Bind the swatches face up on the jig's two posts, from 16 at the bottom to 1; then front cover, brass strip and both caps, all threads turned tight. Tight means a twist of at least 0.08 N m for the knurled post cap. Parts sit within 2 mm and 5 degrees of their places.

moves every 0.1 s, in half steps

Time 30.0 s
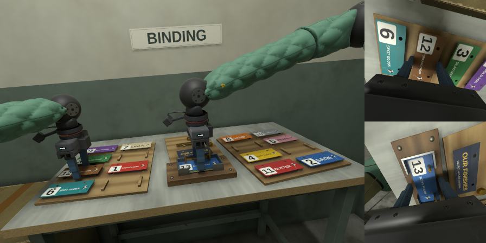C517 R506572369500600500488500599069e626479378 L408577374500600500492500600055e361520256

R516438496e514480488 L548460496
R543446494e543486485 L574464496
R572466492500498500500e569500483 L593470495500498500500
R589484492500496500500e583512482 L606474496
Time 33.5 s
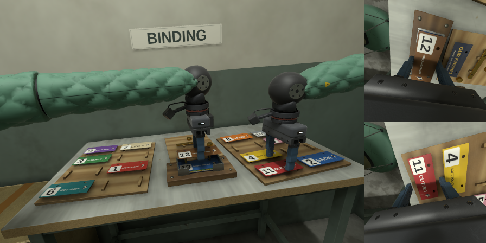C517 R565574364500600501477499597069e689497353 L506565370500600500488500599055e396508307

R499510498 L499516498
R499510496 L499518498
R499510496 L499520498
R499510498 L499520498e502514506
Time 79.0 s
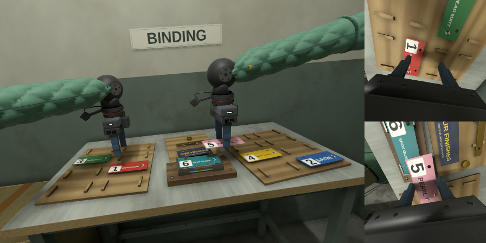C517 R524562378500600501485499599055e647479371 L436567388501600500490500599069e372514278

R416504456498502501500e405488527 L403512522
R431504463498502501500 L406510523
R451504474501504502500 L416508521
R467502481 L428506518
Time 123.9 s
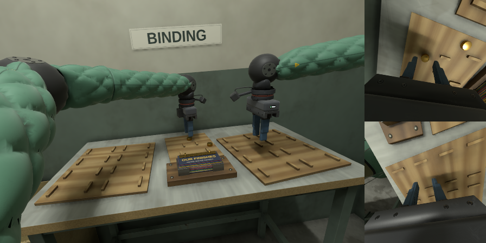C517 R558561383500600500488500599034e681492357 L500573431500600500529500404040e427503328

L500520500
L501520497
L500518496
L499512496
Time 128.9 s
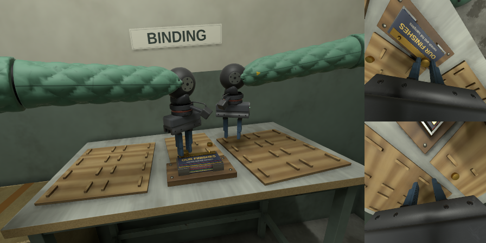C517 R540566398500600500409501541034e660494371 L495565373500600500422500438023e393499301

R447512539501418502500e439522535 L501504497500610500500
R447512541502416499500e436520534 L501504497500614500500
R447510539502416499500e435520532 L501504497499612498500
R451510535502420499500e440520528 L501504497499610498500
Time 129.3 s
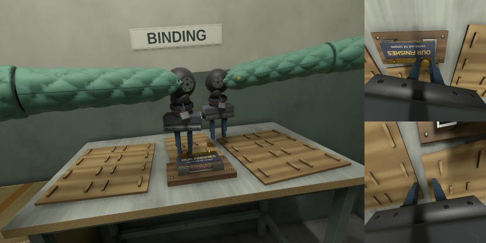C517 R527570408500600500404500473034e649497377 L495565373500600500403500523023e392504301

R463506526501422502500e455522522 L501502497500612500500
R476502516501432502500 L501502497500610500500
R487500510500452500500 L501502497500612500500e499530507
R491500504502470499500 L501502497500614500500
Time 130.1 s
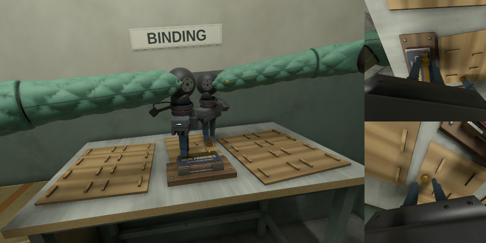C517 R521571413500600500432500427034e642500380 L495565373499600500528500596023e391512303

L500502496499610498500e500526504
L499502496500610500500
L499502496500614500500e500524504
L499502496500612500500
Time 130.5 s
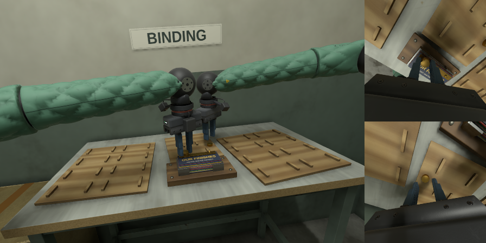C517 R521571413500600500432500427034e642500380 L495566373500600500589500546023e391515303

L499502496500610500500e502522506
L499502496500612500500
L499502498500610500500
L499502498500600500500e502522506
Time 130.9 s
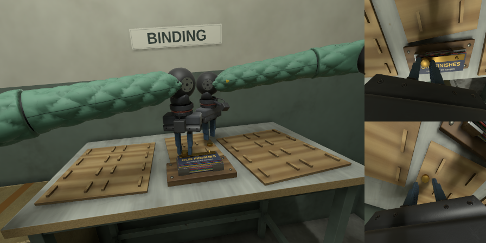C517 R521571413500600500431500427034e642500380 L495566373500600500595500468023e391518303

L499502496500586500500
L499502496500554500500
hold
hold
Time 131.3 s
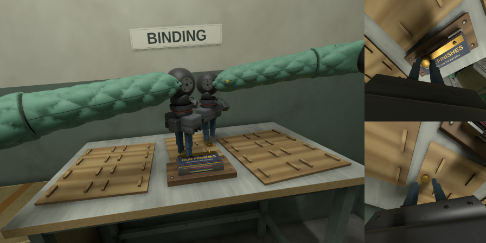C517 R521571413500600500431500427034e642500380 L495566373500600501574500433023e391520303

hold
L499502496500502500510
hold
hold
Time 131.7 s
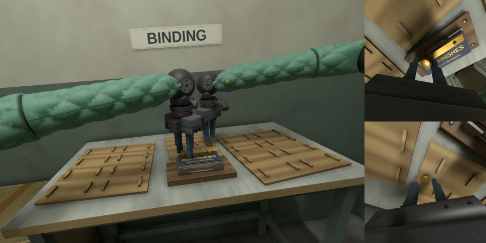C517 R521571413500600500431500427034e642500380 L495566373500600501574500433033e390520303

L501498497
L501496497500486500500
L499496498500458500500e503496503
L499496498500428500500
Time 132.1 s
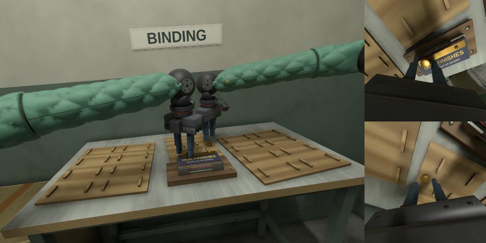C517 R521571413500600500431500427034e642500380 L495566373500600500586500449033e391519303

L499496498500408500500
L499496498500396500500e503496503
L499496496500392500500
L499494496502392499500e499490498
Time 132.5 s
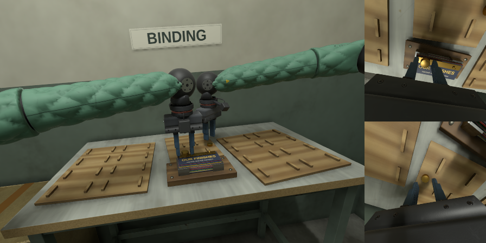C517 R521571413500600500431500427034e642500380 L495566373500600500597500523033e391517303

L499494498502386499500
L499494498500386500500e506490504
L501498497499388498500
L499498498500390500500e503490501
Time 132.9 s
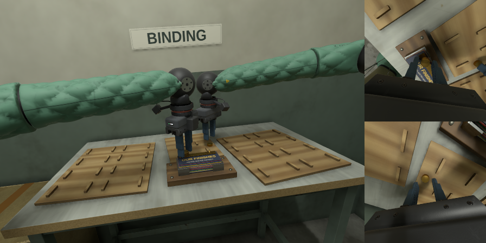C517 R521571413500600500431500427034e642500380 L496566373500600500557500582033e391513303

L499498496500390500500
L499496498500386500500e503488501
L499498498500384500500
L499496498500386500500e505486502
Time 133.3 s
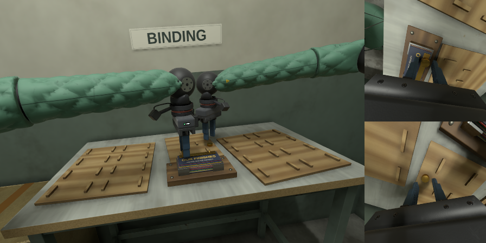C517 R521571413500600500431500427034e642500380 L495566373500600500468500595033e391509302

L499498496500384500500
L499496496500386500500
L499496498502384499500e505488502
L499496498502384499500
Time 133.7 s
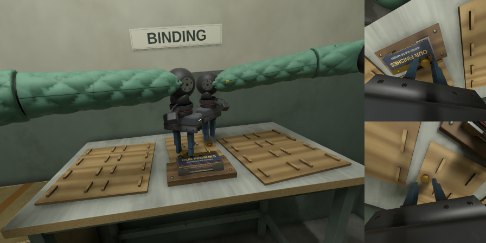C517 R521571413500600500431500427034e642500380 L495565373500600500408500539033e392505301

L499496498500388500500e508484503
L499498498499386498500
L501498497500384500500e507482501
L499498496500386500500
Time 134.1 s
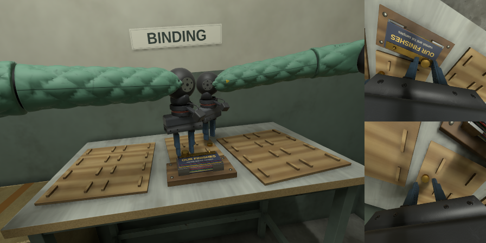C517 R521571413500600500431500427034e642500380 L496566373500600500410500457033e392500301

L499496496500386500500e507482501
L499496498502392499500
L499496498502404499500
L499498498500424500484e508490503
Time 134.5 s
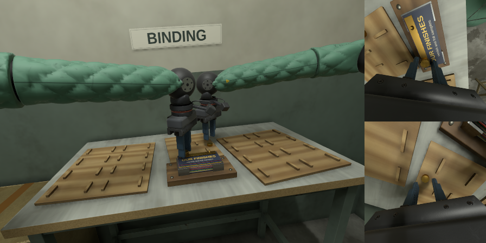C517 R521571413500600500431500427034e642500380 L495566373500600500462500407033e393496300

L499496498500456500500
hold
hold
L499498496500508500500
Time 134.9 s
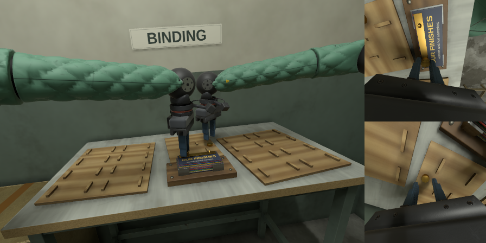C517 R521571413500600500431500427034e642500380 L495566373500600500474500404022e394494300

L499498496500534500494
L499498498500564500500
L499498498500590500500e497530510
L501498497500606500500
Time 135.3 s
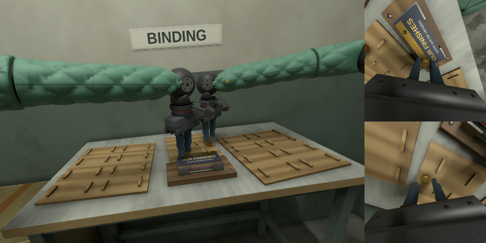C517 R521571413500600500431500427034e642500380 L495566373500600500429500429022e393497300

L500498496500612500500e497534510
L499498496500614500500
L499498498500614500500e499530509
L499498498500616500500
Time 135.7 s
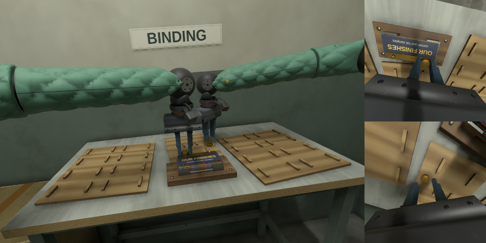C517 R521571413500600500431500427034e642500380 L495566373500600500400500505022e392502301

L499498498500616500500e499532509
L499498498500616500500
L499498498500616500500e501526508
L499498498500614500500
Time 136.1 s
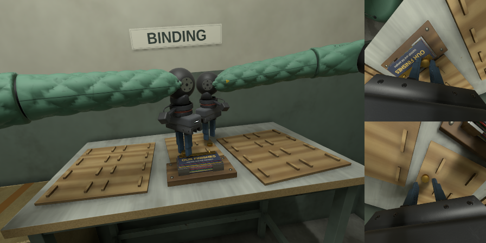C517 R521571413500600500431500427034e642500380 L495566373500600500438500578022e391507302

L499498498500614500500
L501498497500616500500e501526508
L500498496500616500500
L500498496500612500500e503522507
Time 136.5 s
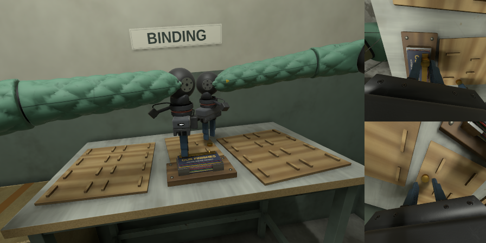C517 R521571413500600500431500427034e642499380 L495566373500600500517500598022e391511302

L499498498500610500500
L499498498500610500500e503522507
L499498498500610500500
L499498498500608500500
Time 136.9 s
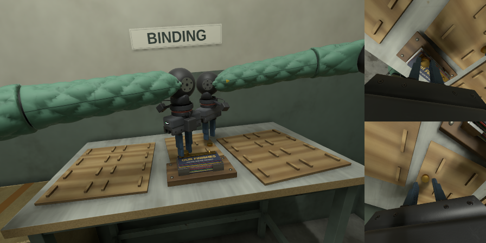C517 R521571413500600500431500427034e642500380 L495566373500600500577500564022e391514303

L499498498500610500500e500522504
L499498496500612500500
L499498496502610499500
L499498498500608500500e502522506
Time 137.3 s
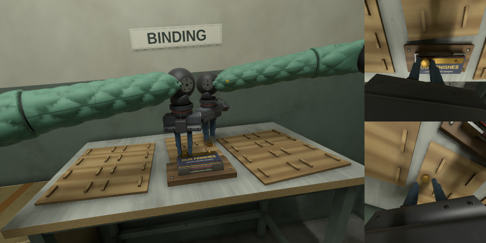C517 R521571413500600500431500427034e642500380 L495566373500600500598500478022e391518303

L499498498500598500500
L501498497500584500500e501512504
L501498497500556500500
L501498497500524500500
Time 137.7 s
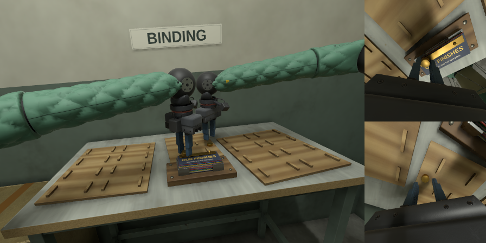C517 R521571413500600500431500427034e642500380 L495566373500600500574500433022e391519304

hold
L499498496
L499498496500498500511
hold
hold
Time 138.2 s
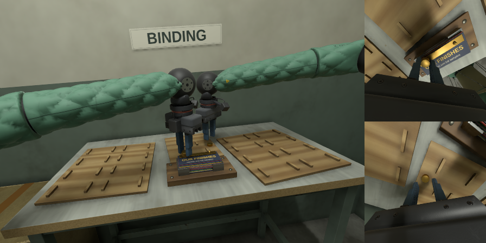C517 R521571413500600500431500427034e642500380 L495566373500600500574500433022e391519304

hold
hold
L499498498502478499500
L499496498502448499500
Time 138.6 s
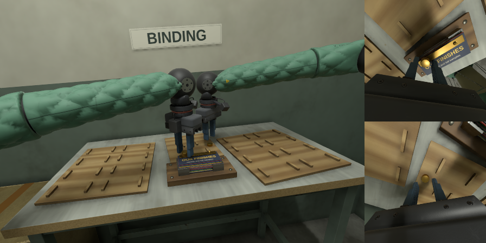C517 R521571413500600500431500427034e642500380 L495566373500600500575500434033e391519304

L499496498500420500500e503496503
L499496498500402500500
L499498498500394500500
L499496498500390500500e503496503
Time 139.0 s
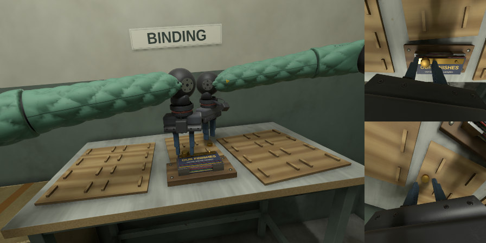C517 R521571413500600500431500427034e642500380 L495566373500600500600500499033e391517303

L499496498500392500500
L499496496502392499500e502486499
L499498496502392499500
L499496498500392500500
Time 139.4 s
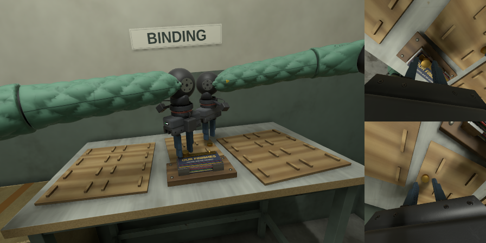C517 R521571413500600500431500427034e642500380 L495566373500600500570500571033e391514303

L501496497500390500500e503494503
L499496498500386500500
L499496496500388500500e503490501
L499498496500388500500
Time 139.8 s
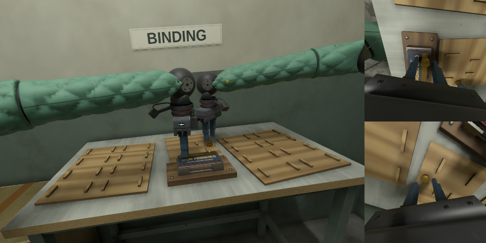C517 R521571413500600500431500427034e642500380 L495566373500600500495500600033e391511302

L499496498502386499500e502486499
L499498498502386499500
L499496498500386500500e505488502
L501498497499384498500
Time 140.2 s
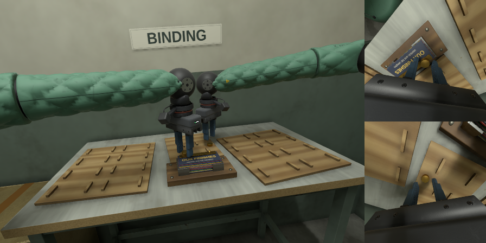C517 R521571413500600500431500427034e642500380 L495566373500600500423500564033e391506302

L499496498499384498500e504484500
L499498496500386500500
L499496498500384500500
L499498498500386500500e508486503
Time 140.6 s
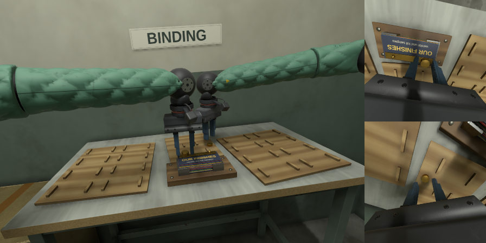C517 R521571413500600500431500427034e642500380 L496566373500600500401500485033e392502301

L499496498500384500500
L499496496502384499500e509478501
L499498496502392499500
L499496496500404500500
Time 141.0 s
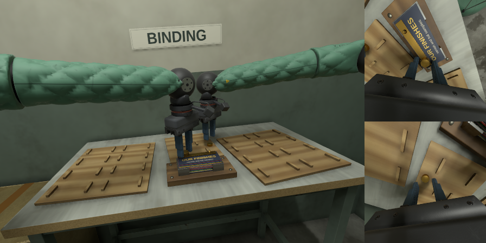C517 R521571413500600500431500427034e642500380 L495566373500600500437500422033e393496300

L501498497500430500484
L500496500500466500500
hold
hold
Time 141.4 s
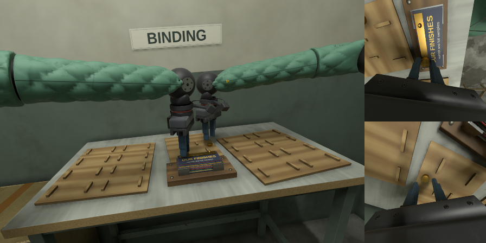C517 R521571413500600500431500427034e642500380 L495566373500600500474500403023e394495300

L499498496502500499500
hold
L499498496500512500493
L499498498500540500504e500514506
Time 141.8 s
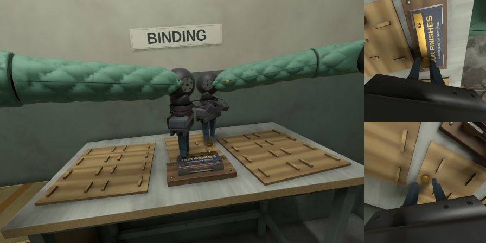C517 R521571413500600500431500427034e642500380 L495566373500600500471500404023e393495300

L499498498500570500500
L499498498500594500500
L499498498500608500500e497532510
L499498496500614500500
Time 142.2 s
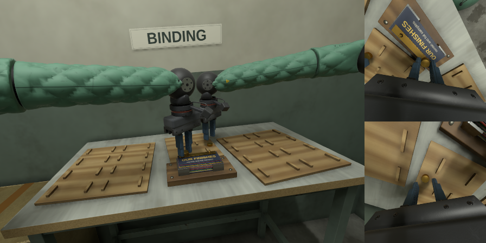C517 R521571413500600500431500427034e642500380 L495566373500600500420500440023e393499301

L500498496500616500500e499530509
L501498497500616500500
L501498497500616500500e499530509
L499498498500616500500
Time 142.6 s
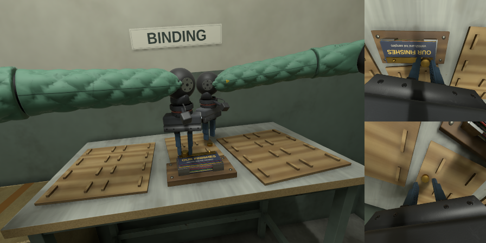C517 R521571413500600500431500427034e642500380 L495566373500600500402500521023e392504301

L499498496500614500500e499528507
L499498496500614500500
L499498498500616500500
L499498498500614500500e501528508
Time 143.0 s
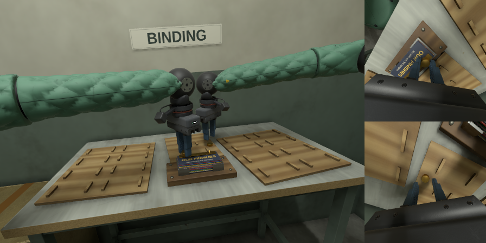C517 R521571413500600500431500427034e642500380 L495566373500600500450500586023e391509302

L499498498500614500500
L499498498500616500500e500524506
L499498498500614500500
L499498498502610499500e502520506
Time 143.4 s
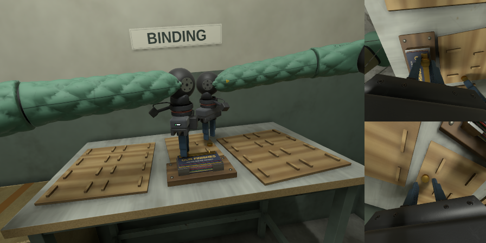C517 R521571413500600500431500427034e642500380 L495566373500600500521500598023e391512303

L499498498502610499500
L499498498500608500500
L499498498500610500500e503524507
L501498497500608500500
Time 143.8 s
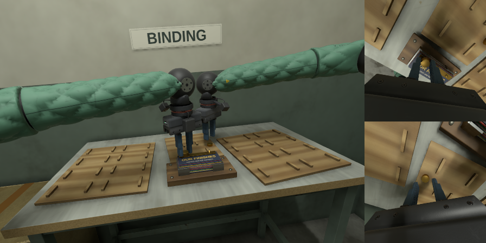C517 R521571413500600500431500427034e642500380 L495566373500600500590500544023e391516303

L500498496502610499500e502522506
L499498496500608500500
L499498498500606500500e502520506
L499500498500596500500
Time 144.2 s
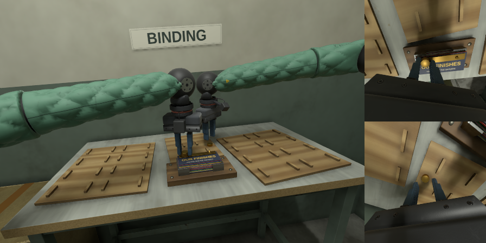C517 R521571413500600500431500427034e642500380 L495566373500600500594500466023e391519304

L501500497500580500500
L501498497500548500500e501512504
L499498498500518500500
hold
